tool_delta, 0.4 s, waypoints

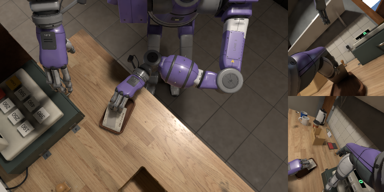R -207 579 281, 0 100 0, -1 0 -100, 96, tips 15 -12 123, 21 106 124, 4 106 125, -13 107 122. L -112 830 247, -45 62 -64, 36 78 50, 0, tips 15 -40 123, 21 -53 125, 4 -51 125, -12 -48 122. Camera 1804, 0 94 33, 100 0 0

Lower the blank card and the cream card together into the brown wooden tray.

R500500500 L501503507482502497503t500504500i500497500m500497500r500496500
